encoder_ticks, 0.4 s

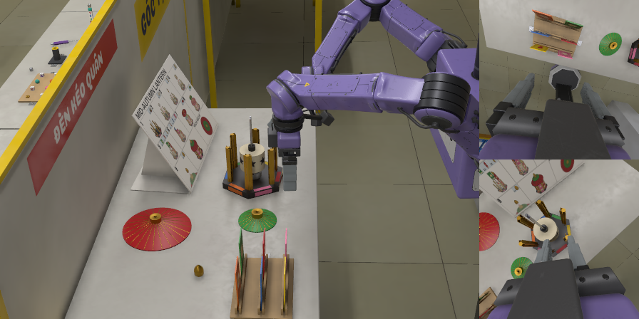R joints 125 47 48 117 -86 -89 134, 544 -270 205, 47 -36 -81, -61 -79 0, 34. L joints 144 25 38 90 -14 -90 62, 527 181 327, 0 0 -100, 0 -100 0, 94. Torso joints 814. Base. Camera 573 1544 1239, 4 -84 -54, -100 -2 -5
3473,2581,2589,3374,1068,1040,3572,34,3692,2336,2479,3071,1890,1019,2750,94,814,0,0,2048

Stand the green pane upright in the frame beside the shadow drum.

3471,2575,2591,3369,1072,1040,3572,34,3690,2338,2478,3069,1889,1019,2747,94,814,2,0,2074
